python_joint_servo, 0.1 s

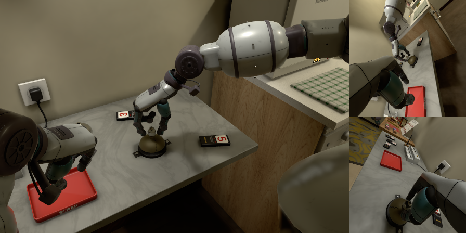R joints -18 117 45 106 113 -39 -16, 744 -309 76, 0 0 -100, 70 71 0, 18, tips 22 31 154, 23 84 155, 9 54 93. L joints 95 27 -34 119 71 -93 -17, 671 7 187, 32 -1 -95, -15 99 -6, 19, tips 21 -31 153, 22 -85 155, 9 -54 93. Torso joints 292. Camera 244 200 640, 51 -64 -58, -77 -64 2
right.servo_j([-0.311, 2.049, 0.791, 1.843, 1.976, -0.683, -0.288])
right.gripper.move(0.018)
right.move_thumb(0.022, 0.031, 0.154)
right.move_index(0.023, 0.084, 0.155)
right.move_middle(0.009, 0.054, 0.093)
left.servo_j([1.651, 0.476, -0.595, 2.084, 1.235, -1.632, -0.297])
left.gripper.move(0.019)
left.move_thumb(0.021, -0.031, 0.153)
left.move_index(0.022, -0.085, 0.155)
left.move_middle(0.009, -0.054, 0.093)
torso.move(0.292)

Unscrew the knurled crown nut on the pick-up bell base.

right.servo_j([-0.189, 2.077, 0.656, 1.927, 1.704, -0.609, 0.186])
right.gripper.move(0.017)
right.move_thumb(0.021, 0.031, 0.154)
right.move_index(0.022, 0.084, 0.155)
left.servo_j([1.659, 0.474, -0.595, 2.083, 1.237, -1.636, -0.294])
left.move_middle(0.008, -0.055, 0.093)
torso.move(0.289)
